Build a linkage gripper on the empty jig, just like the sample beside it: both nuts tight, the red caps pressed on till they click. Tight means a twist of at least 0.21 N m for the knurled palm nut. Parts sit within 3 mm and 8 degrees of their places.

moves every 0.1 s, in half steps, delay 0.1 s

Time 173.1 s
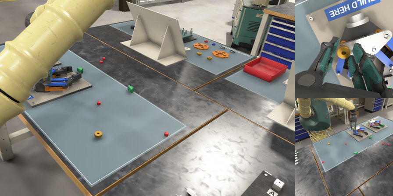C533 R398639497500600500475500597033e478524427

R500500500498394500500e533544505
R498500500500394500500
R498500498500398502500e527540502
R498500498500398502500
R500500500500400500467e521534503
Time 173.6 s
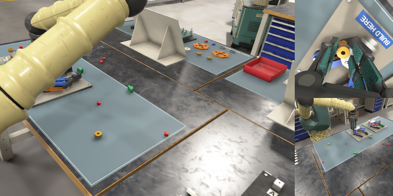C533 R398639497500600500405500530033e486536429

R500500500500432500500
R498500500500474500500
R496500499500528500500
R496500499500576500500e486478500
R496500499500600500500
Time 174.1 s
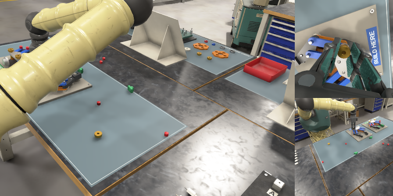C533 R399639497500600500400500498025e488538429

R496500499500604500500e477464498
R496500499500606500500
R496500499500606500500e473462496
R498500498500606500500
R498500498500608500500e465456495
